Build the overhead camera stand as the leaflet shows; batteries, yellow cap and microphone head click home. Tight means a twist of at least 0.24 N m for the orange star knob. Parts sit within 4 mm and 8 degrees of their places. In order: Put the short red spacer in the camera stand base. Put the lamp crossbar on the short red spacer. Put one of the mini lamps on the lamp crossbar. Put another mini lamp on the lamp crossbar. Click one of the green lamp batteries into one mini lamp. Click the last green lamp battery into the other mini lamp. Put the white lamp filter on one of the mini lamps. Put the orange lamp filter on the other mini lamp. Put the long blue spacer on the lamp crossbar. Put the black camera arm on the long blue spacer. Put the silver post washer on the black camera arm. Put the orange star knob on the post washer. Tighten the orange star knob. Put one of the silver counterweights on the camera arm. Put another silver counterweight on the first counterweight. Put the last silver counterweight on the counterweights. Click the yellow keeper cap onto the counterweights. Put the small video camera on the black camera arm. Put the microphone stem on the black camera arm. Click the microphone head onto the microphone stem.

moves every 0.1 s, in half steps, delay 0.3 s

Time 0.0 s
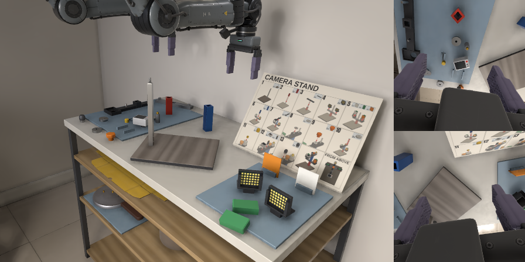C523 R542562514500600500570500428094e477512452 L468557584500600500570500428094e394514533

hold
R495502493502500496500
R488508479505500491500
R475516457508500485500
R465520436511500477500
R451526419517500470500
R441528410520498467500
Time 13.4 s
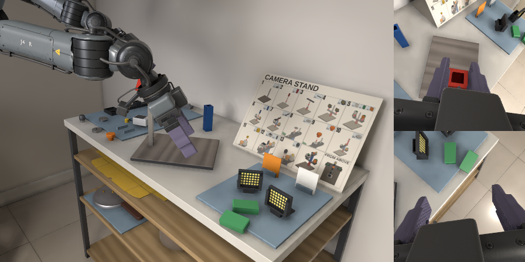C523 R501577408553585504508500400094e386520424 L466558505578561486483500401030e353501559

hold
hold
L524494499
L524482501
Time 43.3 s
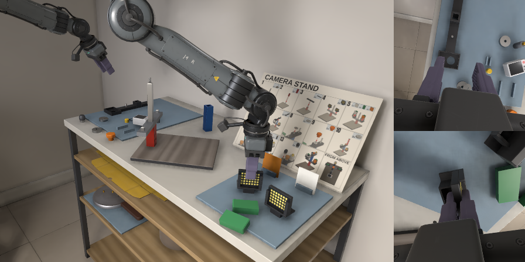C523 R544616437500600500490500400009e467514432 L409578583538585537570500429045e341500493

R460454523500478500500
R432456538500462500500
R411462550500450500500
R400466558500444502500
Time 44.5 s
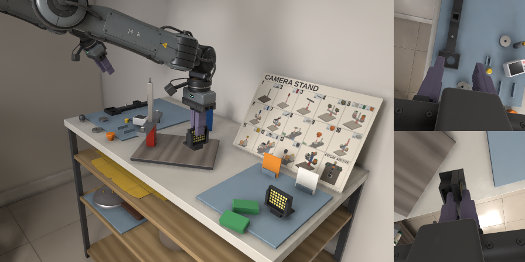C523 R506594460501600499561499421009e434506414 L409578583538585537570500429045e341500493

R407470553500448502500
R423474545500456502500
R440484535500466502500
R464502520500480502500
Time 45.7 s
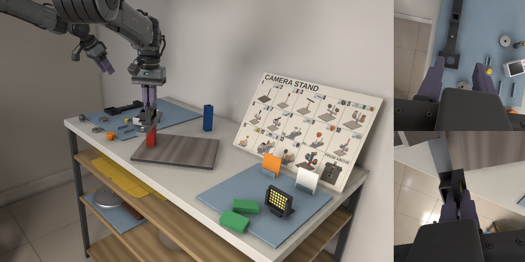C523 R468584481500600500599500484009e454502396 L409578583538585537570500429045e341500493

R490504503500498500500
R492504503
R490504503
R490504503
R492506503
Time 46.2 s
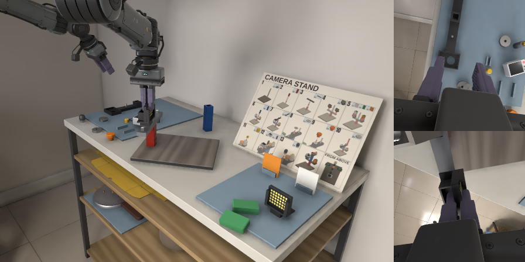C523 R466584482500600500599500485009e456502396 L409578583538585537570500429045e341500493

R492508503
R492508503500498502500
R496510500
R500510500
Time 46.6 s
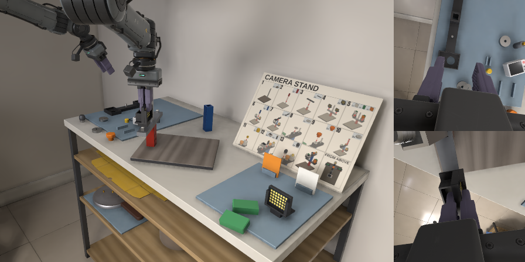C523 R464585482500600500599500485009e458502397 L409578583538585537570500429045e341500493

R500510500502500500500
R500510500504500500500
R500510498504500500500
R500510496506500499500
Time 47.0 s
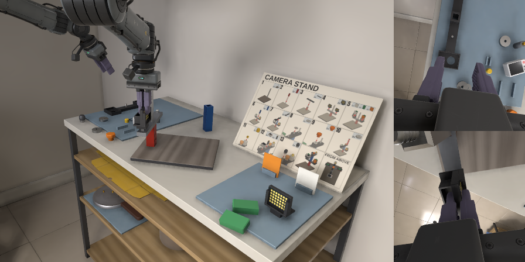C523 R463588483499600500599501486009e457503398 L409578583538585537570500429045e341500493

R500510496506500499500
R500510496506500499500
R500510496506500497500e523494491
R500508496506500497500e523494491
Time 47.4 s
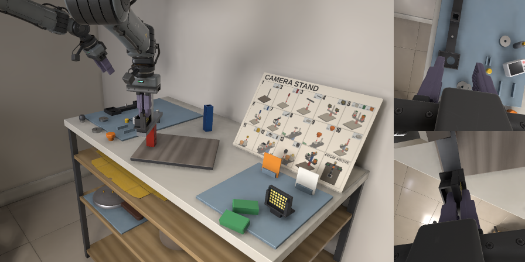C523 R463590482500600504599501486009e459502396 L409578583538585537570500429045e341500493

Re509496495
hold
hold
hold
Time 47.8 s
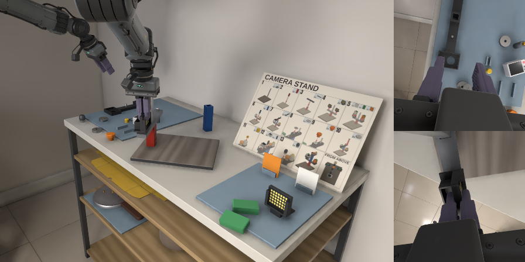C523 R463592482501600508599500486009e463501394 L409578583538585537570500429045e341500493

R500502500500500500513
hold
hold
hold
hold
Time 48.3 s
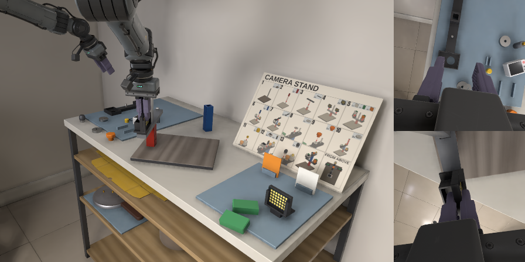C523 R463592482501600509599500486009e463500394 L409578583538585537570500429045e341500493

hold
R500494500
R500482498
R501468494500502500540
R509456489498504502540
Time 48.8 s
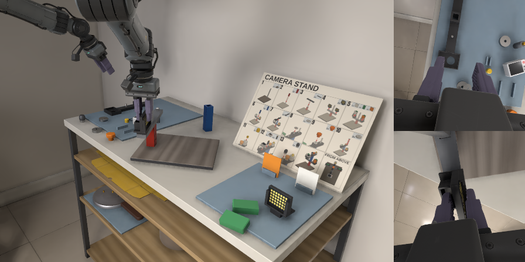C523 R463592482501600509599500486022e464500394 L409578583538585537570500429045e341500493

R522456481496506504540
R545474469493510507540e408500506
R565494452489514509540e378512542
R582504438487518510540e370520577
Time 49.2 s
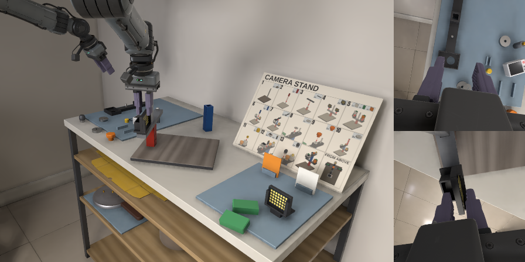C523 R464586480501600508599501485022e461499391 L409578583538585537570500429045e341500493

R591506429487520508536
R594508427491522505500
R597512429492522501500
R599516430494522499500
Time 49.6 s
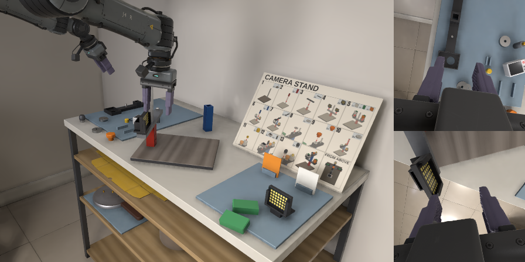C523 R477583471495600502597505475066e436500400 L409578583538585537570500429045e341500493

R603518430496522498500
R601522432498522496500
R601524434497522494500
R603524432497522494500
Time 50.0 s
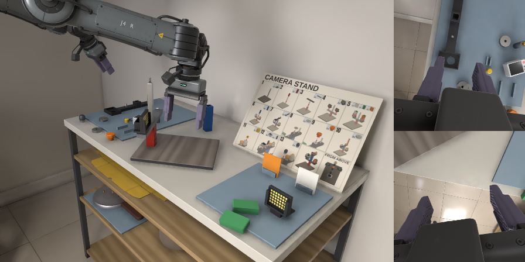C523 R498586454492600497591506458088e430507421 L409578583538585537570500429045e341500493

R601524434499522494500
R601526434499522494500
R599526432501522494500
R597524435501522494500
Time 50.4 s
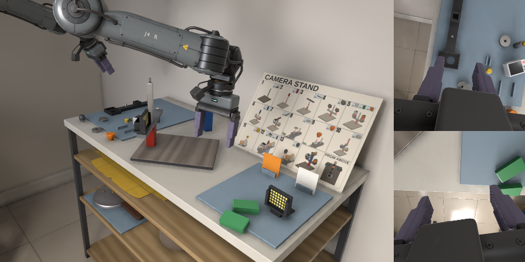C523 R519591439494600497583503444088e444511424 L409578583538585537570500429045e341500493

R592524437502520496500
R580520445502518496500
R565516454502516496500
R545512469500510496500
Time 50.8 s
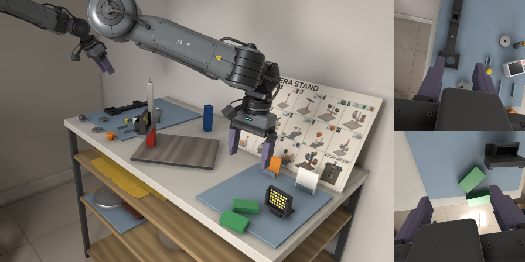C523 R541597424497600499572501430088e463511419 L409578583538585537570500429045e341500493

R532508480500506496500
R517504488500504498500
hold
R500500500
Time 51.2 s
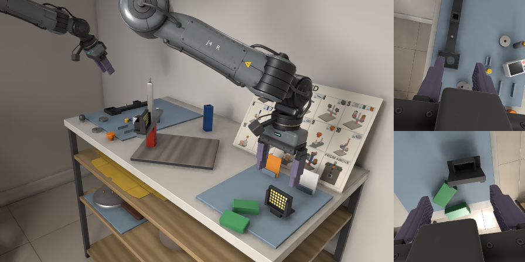C523 R555601415499600500564501423088e478508416 L409578583538585537570500429045e341500493

hold
hold
R500510500
R498522502
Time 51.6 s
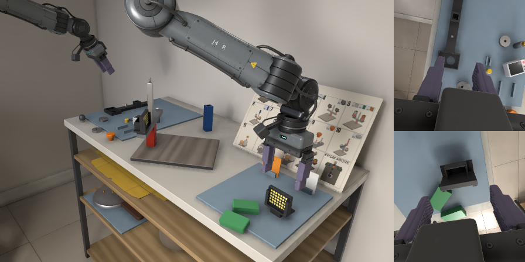C523 R558601413500600500562500422088e481507415 L409578583538585537570500429045e341500493

R498534504
R500544502
R500544500
R500534500
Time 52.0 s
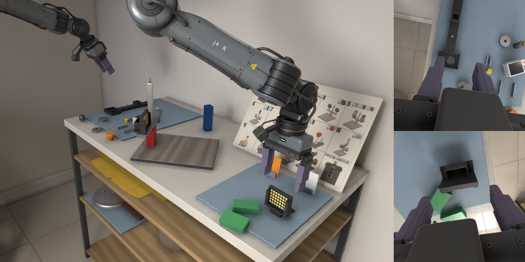C523 R558604413500600500562500422088e481507415 L409578583538585537570500429045e341500493

R500526500
R500520500
R500510498
R498504500
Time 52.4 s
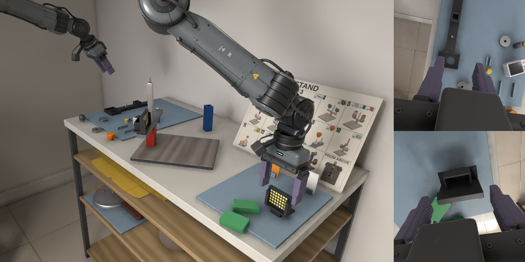C523 R558613413500600500562500422088e487506416 L409578583538585537570500429045e341500493

hold
R500500500500500500460
R500500500500500500460
R500500500500500500460
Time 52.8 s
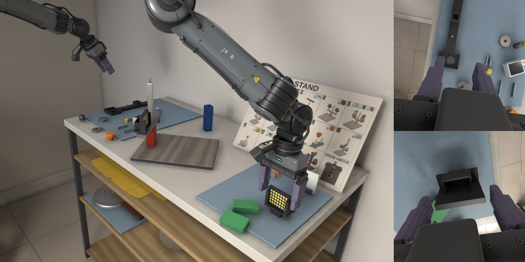C523 R558616413500600500562500422088e489505417 L409578583538585537570500429045e341500493

hold
R500500500500500500460
R500500500500500500490
R500500500500500500490
R500500500500500500490
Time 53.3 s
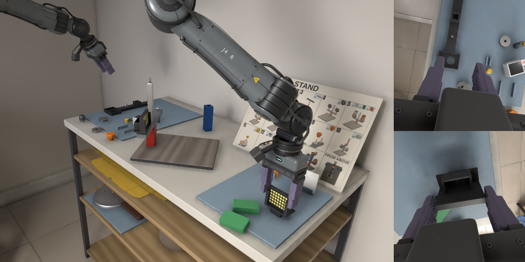C523 R558616413500600500562500422072e489505417 L409578583538585537570500429045e341500493

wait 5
R500484502
R498468504500498500500
R489458511500492500500
R477454529498484500500
R456458555498470498500
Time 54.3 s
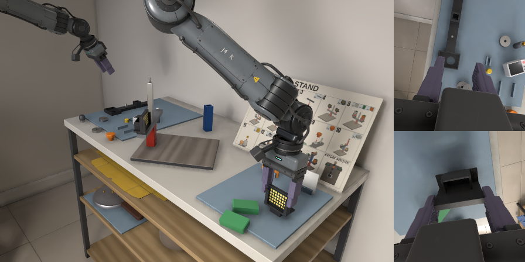C523 R558614413500600500562500422067e488506416 L409578583538585537570500429045e341500493

R439464579498458496500
R428466591498452496500
R428464595498450496500
R428464595496450496500
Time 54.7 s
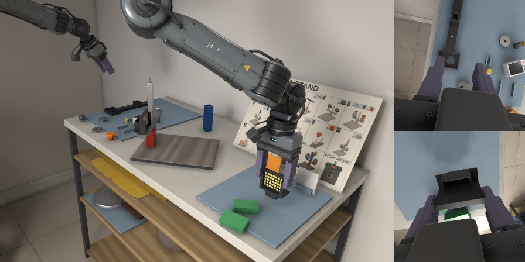C523 R553605420501600499572498431067e475509415 L409578583538585537570500429045e341500493

R426464595496448498500
R426464595496448498500
R428462595498450498500
R428462595496450500500
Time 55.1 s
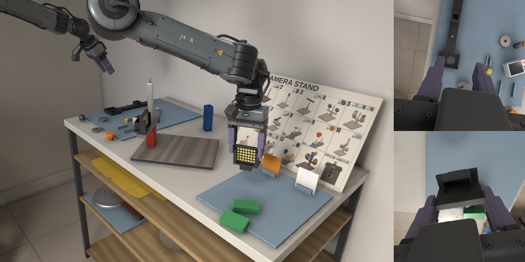C523 R537596440506600497592493461067e460509411 L409578583538585537570500429045e341500493

R426464595496450500500
R428464595496450500500
R428464593496450500500
R428462595496450500500
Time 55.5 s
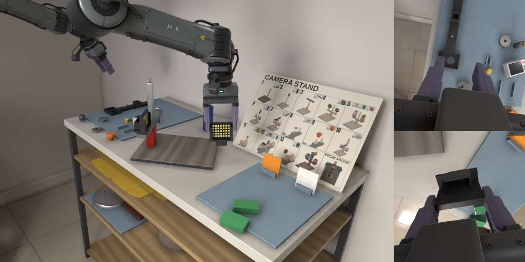C523 R521588461508600496600492500067e455508408 L409578583538585537570500429045e341500493

R428462595496450500500
R426464595496450502500
R426464595496450502500
R426462595498452504500
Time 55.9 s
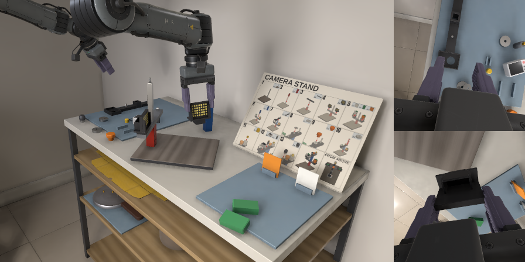C523 R505580481510599496592492538067e457509410 L409578583538585537570500429045e341500493

R426462595498452504500
R424466595500450504500
R428476591503448506500
R442508575505446507500
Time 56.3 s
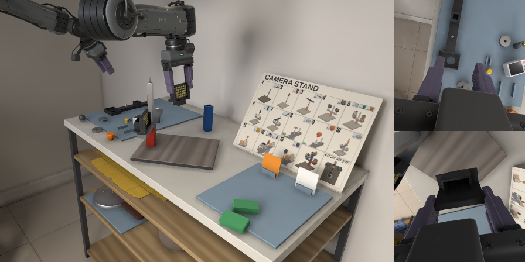C523 R488571502510599498572494570067e455513424 L409578583538585537570500429045e341500493

R458542555507446509500
R479564529509456507500
R493568509509468507500
R502556496505484506500
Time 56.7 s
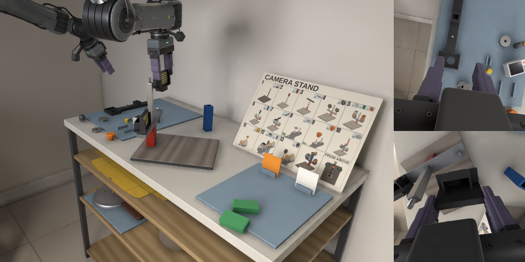C523 R473568522506600502539495592067e454514439 L409578583538585537570500429045e341500493

R502538496
R500520498
R504506498500500500500
hold
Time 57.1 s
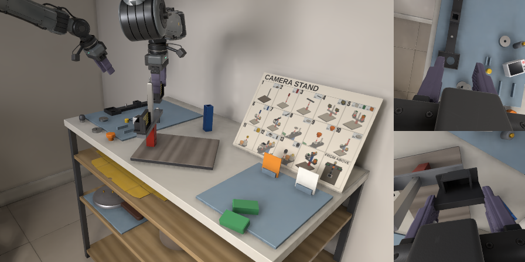C523 R470581525501600508515492599067e473513439 L409578583538585537570500429045e341500493

hold
hold
R500504498
R502506496502502498500
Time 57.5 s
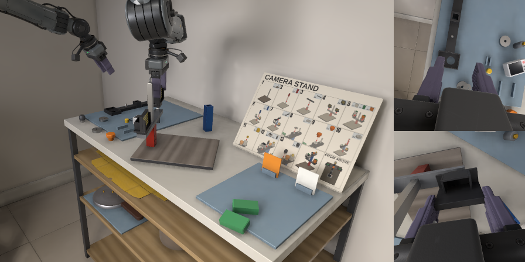C523 R470583525500600508515492599067e475513438 L409578583538585537570500429045e341500493

R504508498502504498500
R504510498
R502512500
R500512502498500500500
R500510502496500500500
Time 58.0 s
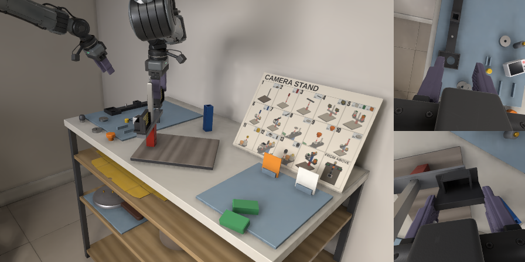C523 R471585525502600509516491598067e478512437 L409578583538585537570500429045e341500493

R500508504494500501500
R502510504494500501500
R500510504494500501500
R500508504494500501500
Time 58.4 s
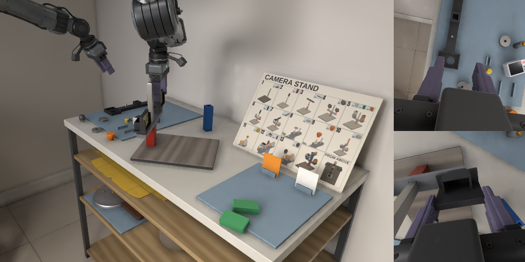C523 R471587525501600507516492598067e478512439 L409578583538585537570500429045e341500493

R498508504494500501500
R500510502494500501500
hold
hold
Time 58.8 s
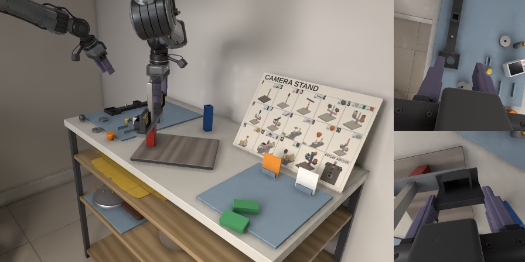C523 R471589526501600503516497599067e477512443 L409578583538585537570500429045e341500493

R500500500
hold
R500500500500500500513 L502500498
L509496489495502507500
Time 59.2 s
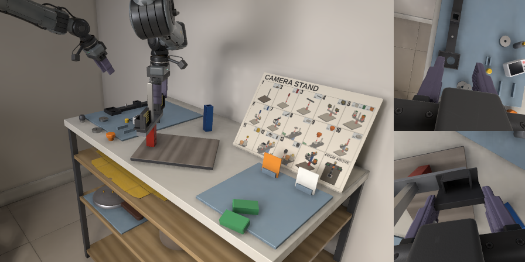C523 R471591526500600500516500599067e476512445 L409578583538585537570500429045e341500493

R500498500 L520492478489502513500
R502486500 L536486466483504524500
R502468500500502500500 L551484450475506531500
R506452497502508500500 L552480448475506531500
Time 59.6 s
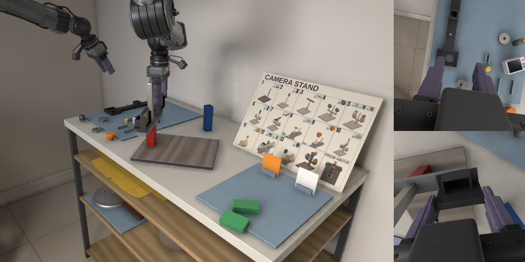C523 R471591526500600500516500599067e476512445 L410578582537586535569500428045e341500493

R509442493504516500500 L543482451477506531500
R522448481508532497500 L530486464483506524500
R537456474511548495500 L520490478488504515500
R545460467511556495500
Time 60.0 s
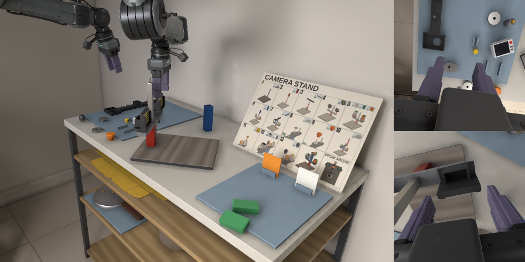C523 R472582526500600502520498598080e471513444 L420574571517597518566502425045e343504501

R543460467511558495500 L502500496498500502500
R541462469514556496500
R545468467516556496500
R548474464516556498500
